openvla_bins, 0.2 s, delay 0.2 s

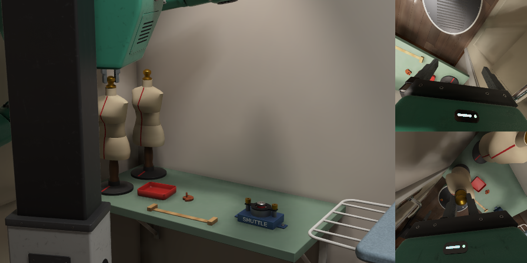R -266 -161 1819, 0 97 24, 92 -10 39, 26. L -342 51 1633, -1 97 25, -99 -5 16, 110. Base. Camera 659, 1 -97 -25

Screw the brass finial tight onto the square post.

128 128 129 128 203 147 48 128 128 128 128 128 128 255 128 128 128
